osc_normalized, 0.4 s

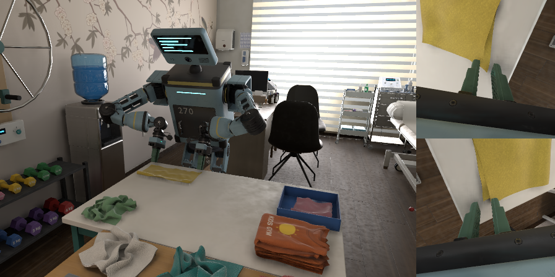R 309 -152 829, 42 1 -91, 91 -2 42, 20. L 313 122 828, 42 0 -91, -91 0 -42, 20. Base. Camera 1678 661 1420, -90 -33 -28, -35 94 2

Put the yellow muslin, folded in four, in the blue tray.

[-0.012, 0.007, 0.221, 0.009, 0.277, 0.001, 0.64, -0.012, -0.003, 0.223, -0.012, 0.275, 0.000, 0.63, 0.000, 0.000, 0.000]
